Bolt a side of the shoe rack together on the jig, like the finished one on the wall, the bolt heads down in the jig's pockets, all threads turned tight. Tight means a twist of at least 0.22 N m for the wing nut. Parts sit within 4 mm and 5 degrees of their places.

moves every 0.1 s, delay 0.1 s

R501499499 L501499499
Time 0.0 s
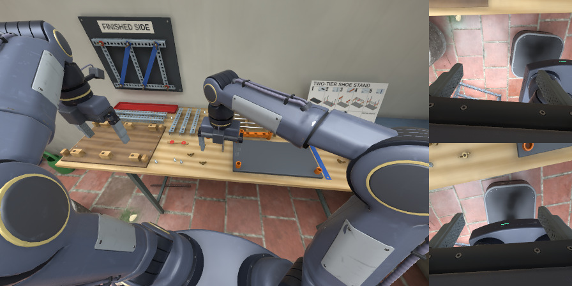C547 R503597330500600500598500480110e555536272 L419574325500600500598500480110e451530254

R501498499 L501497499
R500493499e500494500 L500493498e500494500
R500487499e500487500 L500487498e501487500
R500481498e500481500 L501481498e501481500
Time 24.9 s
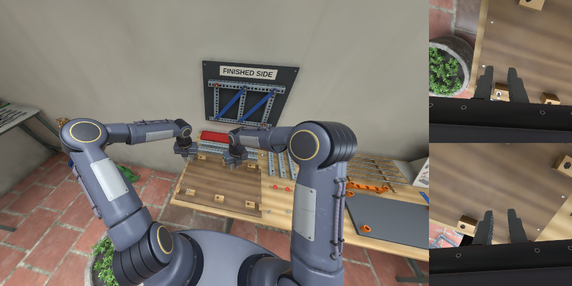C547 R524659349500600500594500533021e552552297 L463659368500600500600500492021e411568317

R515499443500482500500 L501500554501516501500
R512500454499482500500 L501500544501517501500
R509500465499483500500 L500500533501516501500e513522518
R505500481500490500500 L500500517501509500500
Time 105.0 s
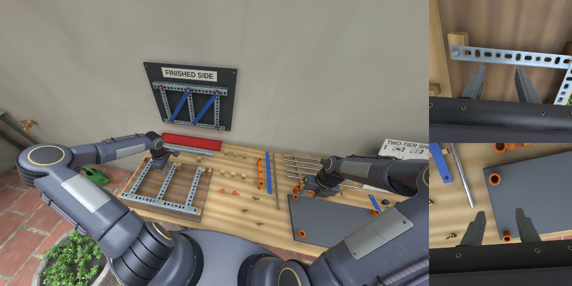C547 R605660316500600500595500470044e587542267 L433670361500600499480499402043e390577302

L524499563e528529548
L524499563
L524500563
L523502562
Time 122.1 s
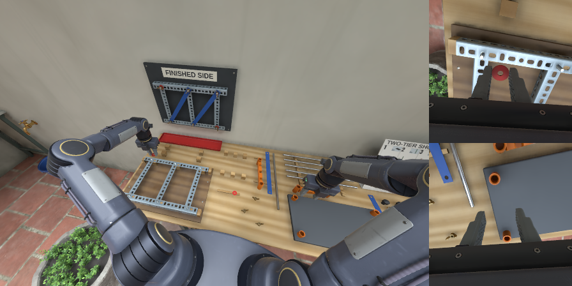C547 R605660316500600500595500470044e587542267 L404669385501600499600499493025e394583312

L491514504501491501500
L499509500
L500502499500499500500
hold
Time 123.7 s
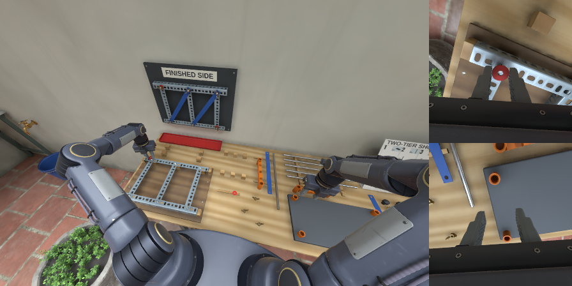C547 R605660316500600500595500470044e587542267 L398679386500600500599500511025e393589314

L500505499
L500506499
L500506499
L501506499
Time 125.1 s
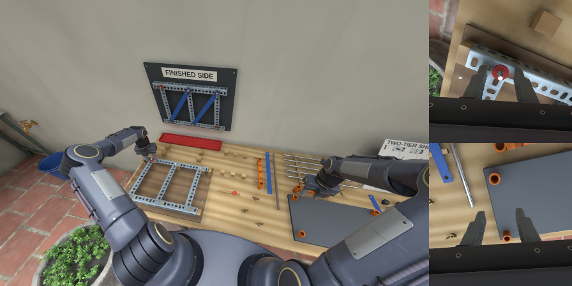C547 R605660316500600500595500470044e587542267 L398684386500600500599500511040e393591316

R503499499500499500494 L500497499
R514498501500494500500 L500484499e499494496
R527497502500488500500 L502468498501500500497e500484493
R541498504500486500500 L507454496e502475490
R551499505500485500500 L515447493
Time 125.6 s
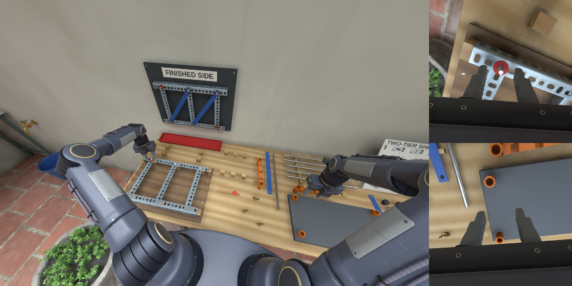C547 R611659316500600500598500479044e589543267 L398678386500600500599500511040e393588314

R554500505501485500500 L531456488
R551500505501485500500 L547471483
R542499504500485499500 L556486479499499500500e512477496
R531499503500486499500 L559495478e512483499
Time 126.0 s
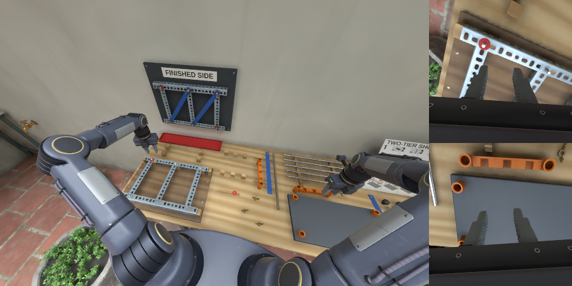C547 R632659319499600500600501501038e598550270 L410660382500600501599500511037e397574309

R517499501500491500500 L561499477e514486502
L561499476e516488505
R500499499 L560499476e517490508
R500499500501500499500 L560500477500499499500e518493511
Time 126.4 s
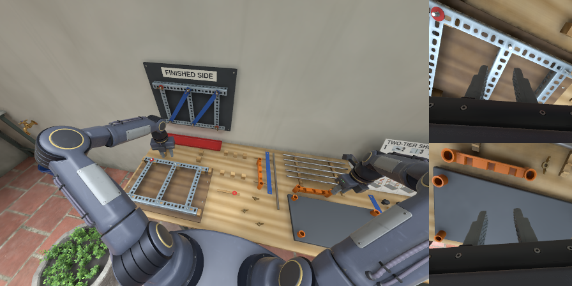C547 R640659320499600500599501514038e601553271 L436659372500600500599500512037e402567309

L560500478e520495514
L559499478e523497516
L559499477e525498517
L559499477e528500519
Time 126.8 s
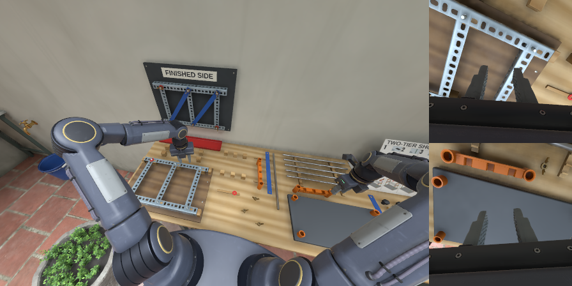C547 R641659320500600500599500514038e601553270 L461659363500600500599500513037e411564314

R499499499 L559499477500499500500e531502520
L555500479e532503519
L544500483e528503516
L532499487e521502511
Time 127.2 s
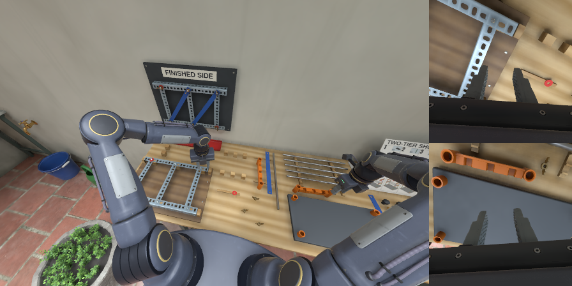C547 R640659320500600500599500514038e601553270 L483659354499600500599500513037e424564322

L517499493
hold
L499500499
hold
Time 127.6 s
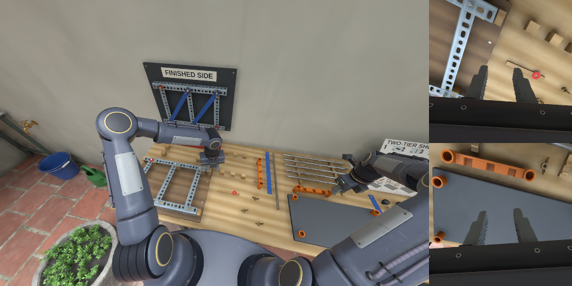C547 R640659320500600500599500514038e601553270 L495659350499600500599501514037e430565325

B499499499
B493493492
B483482480
B473471469
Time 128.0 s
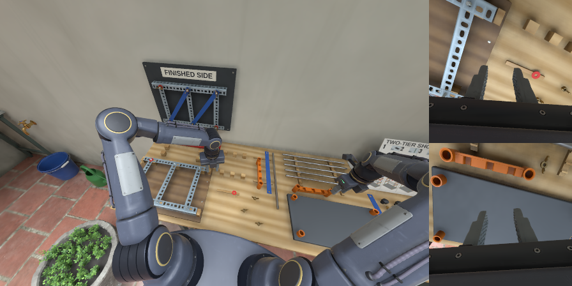C547 R641659320500600500599500514038e602553269 L495659350500600500599500514037e431565324

B467465462
B468467464
L498500501 B474473470
B485484482
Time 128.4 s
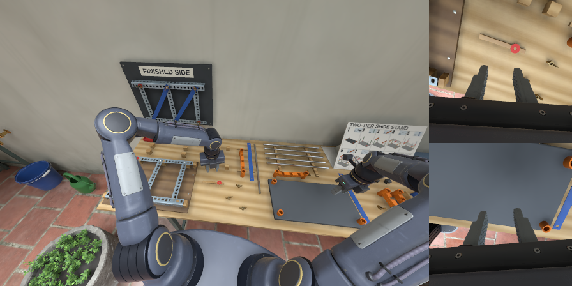C547 R640659320500600501599500514038e600553271 L495658350500600500599500514037e429565325

B499493490
B514493488
B527486476
B538477464
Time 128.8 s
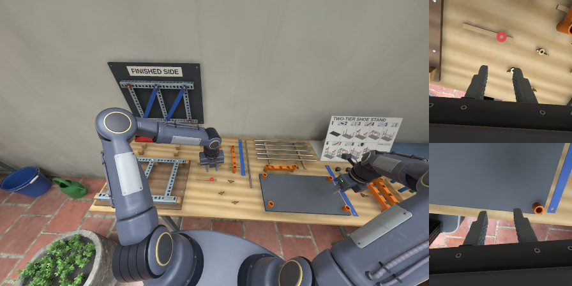C547 R640658321501600501599499514038e602553272 L495659351500600500599500514037e431565326

B546471457
B548470455
B544473458
B538477463
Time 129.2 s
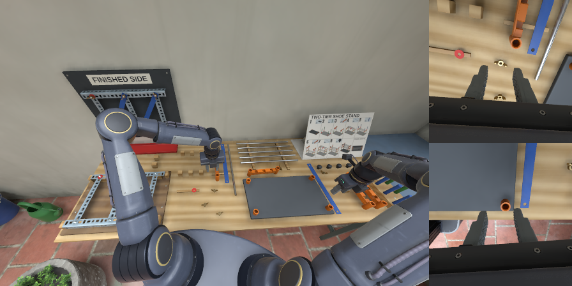C547 R640659320500600500599500514038e601553270 L495659350500600500599500514037e429565325

B527484474
B514492487
hold
hold
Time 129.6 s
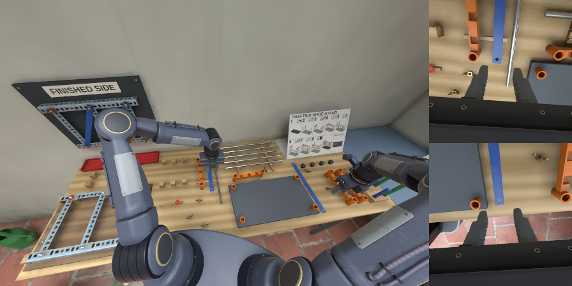C547 R640659319500600500599500514038e600553269 L494659349499600500599501514037e428564324

hold
hold
hold
hold
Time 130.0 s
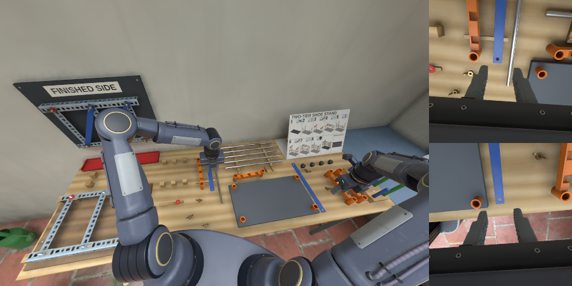C547 R640659320500600500599500514038e601553270 L495659350500600500599500514037e430565325

hold
R496504511 L496505512
R494511524 L493511526
R492517537 L490517539500499500500
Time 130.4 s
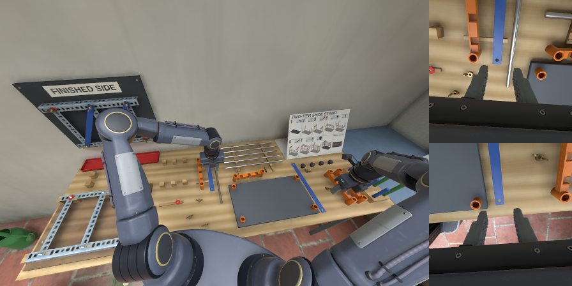C547 R640659322500600500599500514038e601554272 L495660352500600500599500514037e430566326

R490521542500499500500 L489520546
R489526541 L489526545e502532519
R491530533 L490530538
R495530520 L493531523500499499500
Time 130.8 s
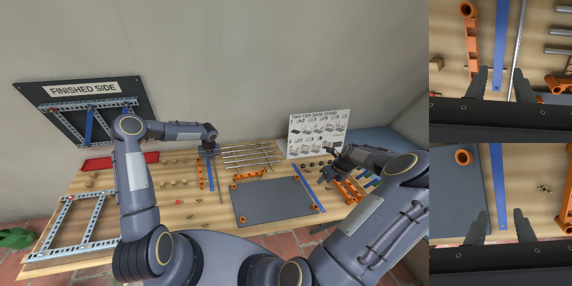C547 R636669339500600500599500515038e602564285 L491669370500600500599500514037e431576332

R498526507 L497527509
R500516500 L499516501
hold
hold
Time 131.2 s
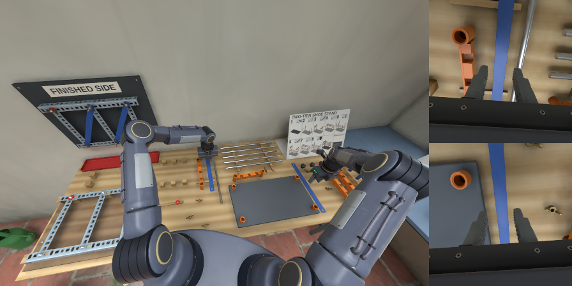C547 R635680344500600500599500515038e603572291 L489680377500600499599500515037e432585336

hold
R499499499 L500511499
L500522499
L499529499500500501500
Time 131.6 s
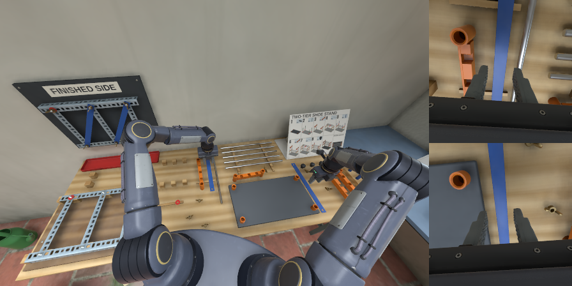C547 R635680344500600500599500515038e604572291 L489681377501600500599499515037e432585337

L499527500e504519507
L500521499501500500500
L500515499
L499507499
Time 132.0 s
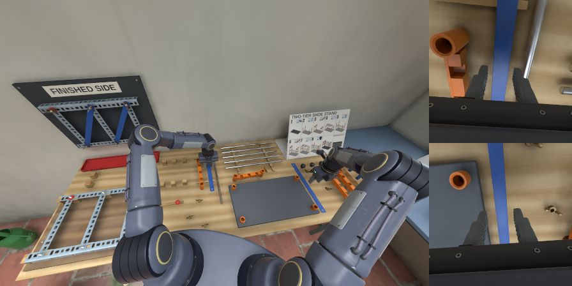C547 R635680344500600500599500515038e603572291 L489693377500600500599500515037e434592339

L499502499
hold
L500499499500500500463
hold
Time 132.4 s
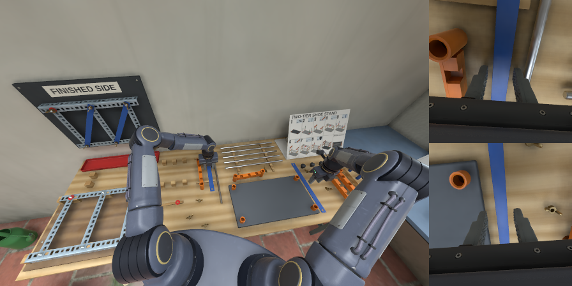C547 R635680344500600500599500515038e604572291 L489695377500600500599500515037e434593340

L500500499
hold
hold
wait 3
R499499499500500500495 L499485499
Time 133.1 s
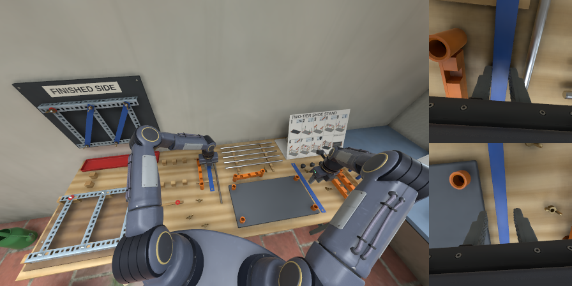C547 R635680344500600500599500515038e604572291 L489695377500600500599500515024e434593340

R499500500 L499468499
R499505505 L500451499500502500500e493475490
R498513510 L500442498500506500500e492472487
R498522509 L500440494500520500500e490473486
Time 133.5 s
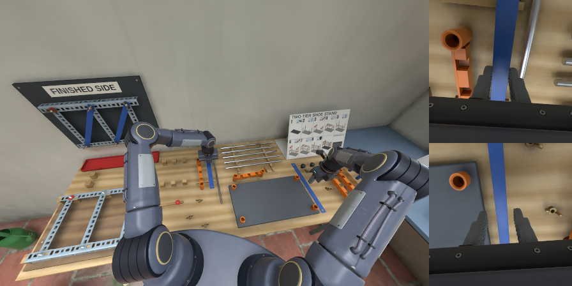C547 R635681345500600500599500515038e604573292 L489683377500600500599500514024e433586337

R499526504 L502447487500533500500
R500525501 L503460475500540500500
R499521500 L504476466500541500500
R499516499 L504489467500540500500e489495493
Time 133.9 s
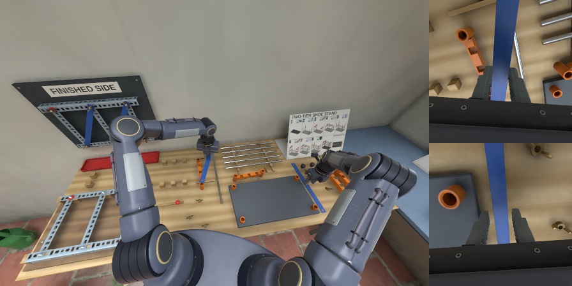C547 R635690348500600500599500515033e605581296 L490663373500600501598500480024e428575331

R499512498500500500467 L504496472500539500500e492502498
R500505499 L502500483500524500500
R500501500 L500500494500508500500
hold
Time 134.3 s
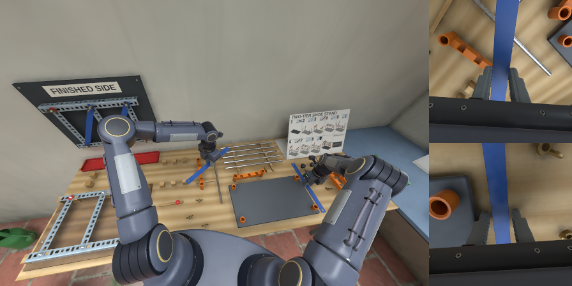C547 R635697348500600500599500515033e606585298 L492659360500600501571500429024e424573328

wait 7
L499499499
hold
hold
hold
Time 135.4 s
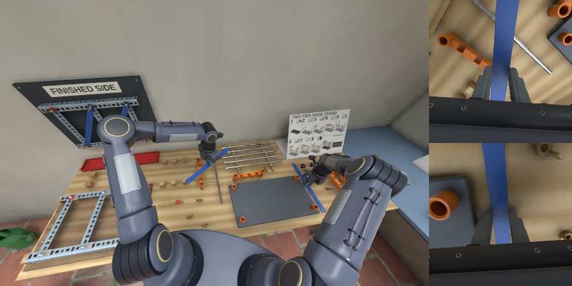C547 R635697348500600500599500515024e605585298 L492659360500600501570500429024e424573328

R499485499 L483499496500493500500
R499469499 L465499493500485500500
R498451499 L449499491500481500500
R496442499 L440499489500481500500e465486468
